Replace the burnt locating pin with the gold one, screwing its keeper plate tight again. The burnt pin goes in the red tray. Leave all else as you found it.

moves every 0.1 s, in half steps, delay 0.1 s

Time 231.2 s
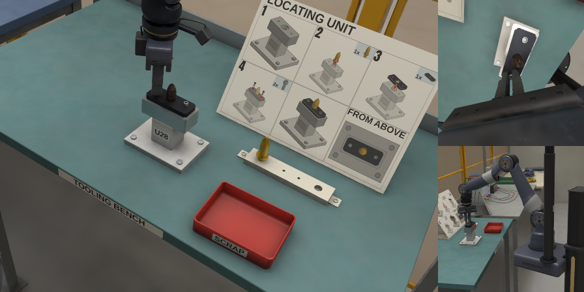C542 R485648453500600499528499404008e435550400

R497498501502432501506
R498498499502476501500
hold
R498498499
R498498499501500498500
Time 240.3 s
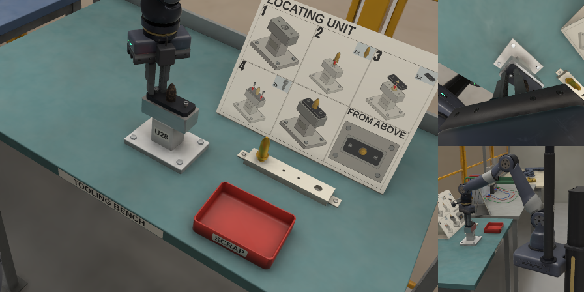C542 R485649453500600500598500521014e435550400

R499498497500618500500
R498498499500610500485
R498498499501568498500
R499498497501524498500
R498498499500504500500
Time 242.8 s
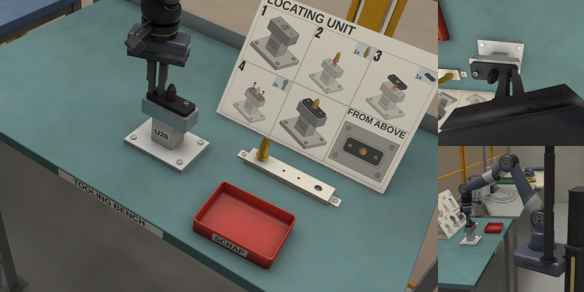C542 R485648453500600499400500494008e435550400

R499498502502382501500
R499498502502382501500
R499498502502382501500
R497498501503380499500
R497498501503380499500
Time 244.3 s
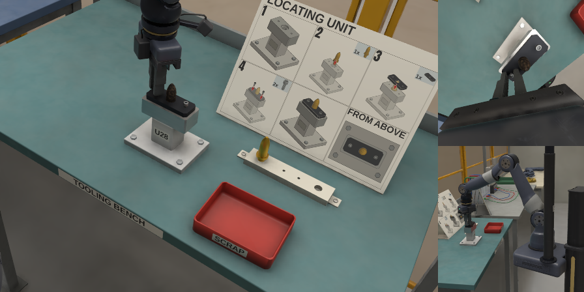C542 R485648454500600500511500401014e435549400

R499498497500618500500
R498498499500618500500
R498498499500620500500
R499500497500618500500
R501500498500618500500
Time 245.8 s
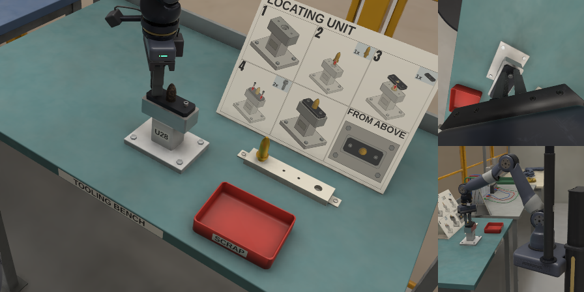C542 R485648454500600500501500600014e435549400

R499500497500618500500
R499498497502618501500
R498498499500620500500
R499500497500620500500
R498500499500618500500
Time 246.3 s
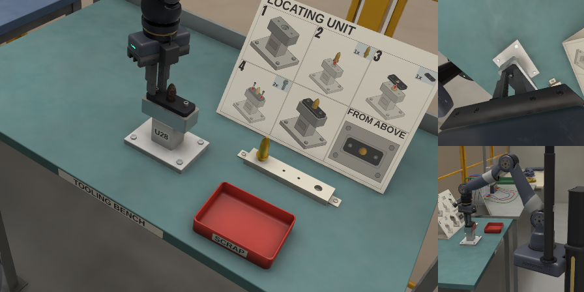C542 R485649454500600500590500543014e435550400

R499498497500620500500
R501498498500618500500
R499498497500610500486
R498500499500568500500
R498500499500524500500
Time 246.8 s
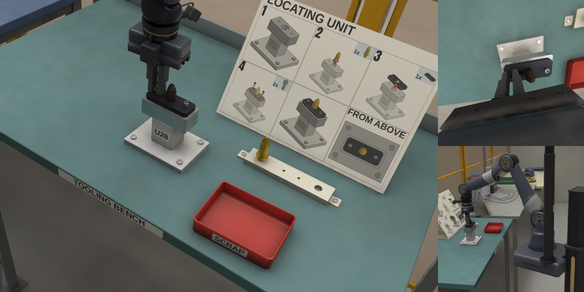C542 R485648453500600500586500448009e435550400

hold
hold
hold
R498498499500450500500
R498498499500400500500
R498498499501384498500
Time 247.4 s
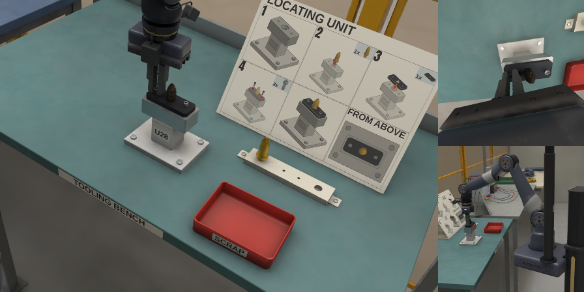C542 R485648453500600500598500483009e435550400

R498498499501382498500
R499498497500382500500
R499498497500382500500
R499498497500380500500
R500498500500380500500
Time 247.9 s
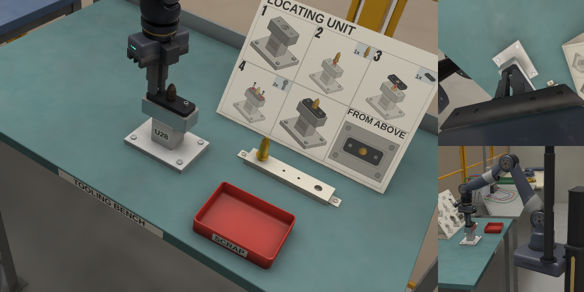C542 R485648453500600500558500581009e435549400

R500498500500382500500
R500498500500382500500
R500498500500380500500
R500498500500380500500
R500498500500380500500
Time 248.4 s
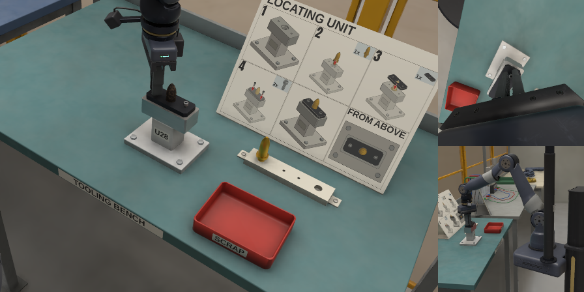C542 R485648453500600500442500582009e435549400

R500498500500380500500
R500498500502382501500
R500498500502382501500
R499498502500382500500
R499498502500382500500
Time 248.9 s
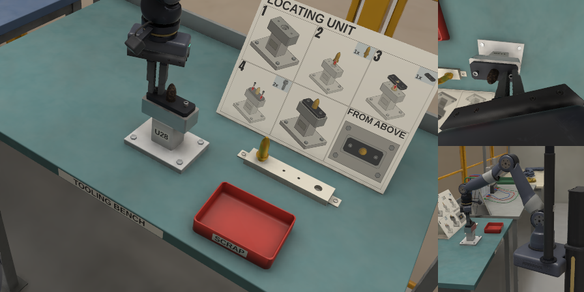C542 R485648453500600499400500495009e435550400

R499498502502382501500
R499498502502382501500
R499498502503382499500
R497498501503382499500
R497498501502380501500
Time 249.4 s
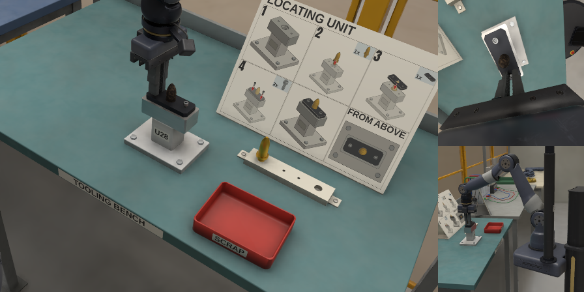C542 R485648453500600500473500404009e435549400

R497498501500382500500
R497498501500382500500
R497498501502390501510
R498498499502432501506
hold
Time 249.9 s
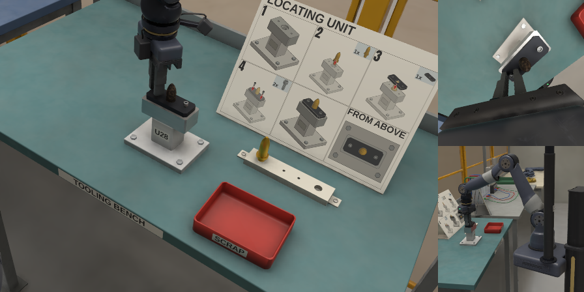C542 R485648454500600500555500416015e435549400

hold
R498498499500508500500
R498498499500550500500
R499500497500594500500
R499500497500614500500
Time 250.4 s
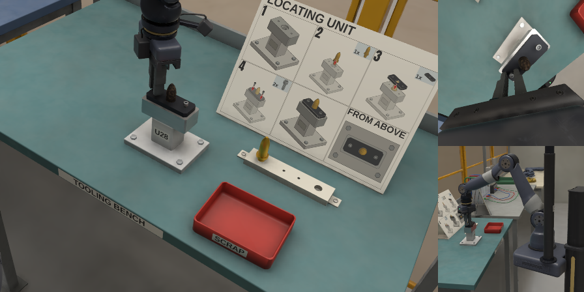C542 R485648454500600500522500402015e435549400

R499500497500618500500
R499498497500618500500
R499498497500620500500
R498498499500620500500
R500500500500618500500
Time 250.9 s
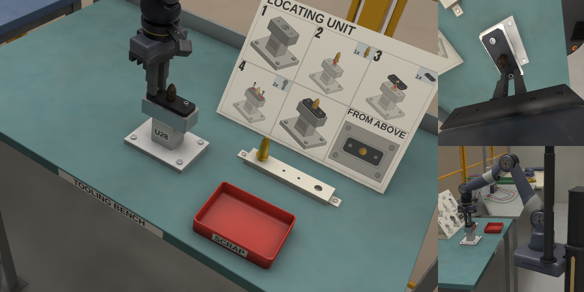C542 R485648454500600500415500447015e435549400

R501500498500618500500
R499498497500618500500
R499498497500618500500
R498498499500618500500
R499500497502620501500
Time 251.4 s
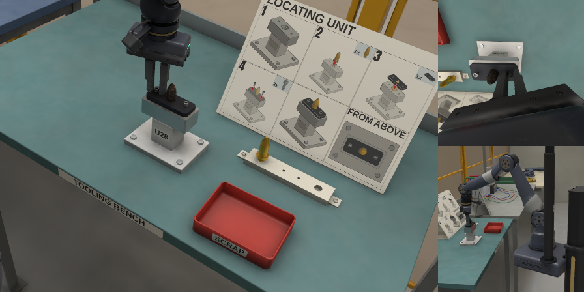C542 R485648454500600500415501553015e435549400

R499500497502618501500
R499498497500620500500
R498498499500618500500
R498498499500618500500
R499500497500620500500
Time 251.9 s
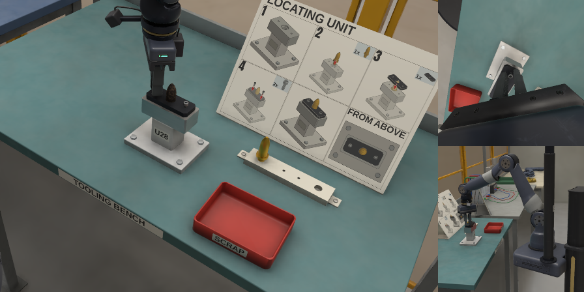C542 R485648454500600500500500600015e435549400

R501500498500620500500
R499500497500618500500
R499498497500620500500
R499498497500618500500
R500498500500620500500
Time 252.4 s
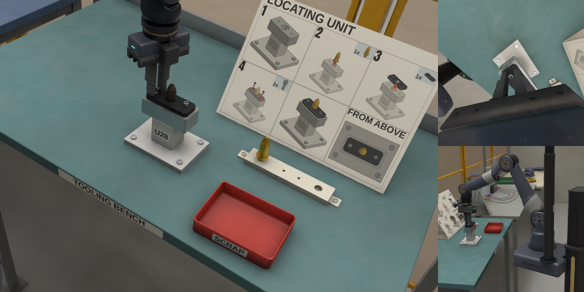C542 R485648453500600500591500542015e435550400

R498500499500618500500
R499500497501618498500
R499498497501610498485
R499498497500570500500
R498498499500526500500
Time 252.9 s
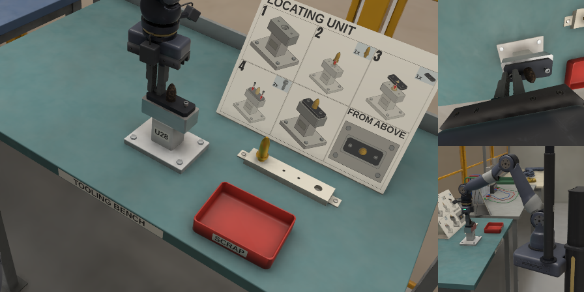C542 R485649453500600500586500448009e435550400

R498498499
hold
hold
R498498499500452500500
R498498499500404500500
R498498499500386500500
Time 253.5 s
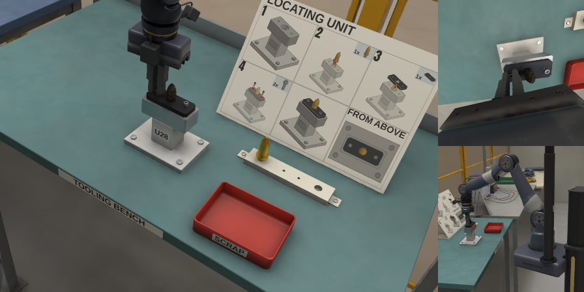C542 R485649453500600500600500491008e435550400

R498498499502388501500
R498498499502388501500
R498496499500386500500
R498496499500386500500
R500496500500388500500
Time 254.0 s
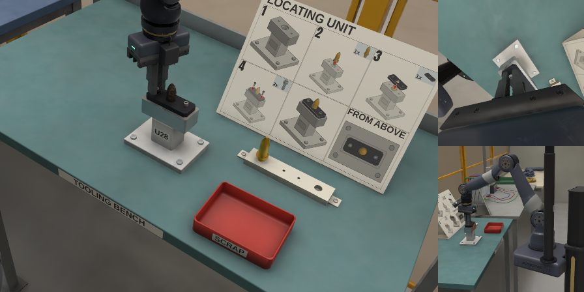C542 R485648453500600500555500583008e435549400

R500496500500388500500
R500496500502388501500
R500496500502386501500
R500496500500386500500
R500496500501388498500
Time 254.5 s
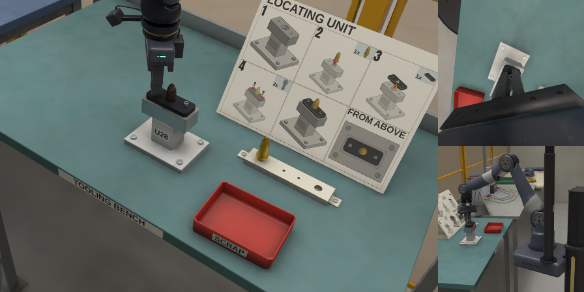C542 R485648453500600499453501588008e435550400

R500494500503388499500
R500494500502386501500
R500494500500388500500
R500494500501388498500
R499494502503388499500
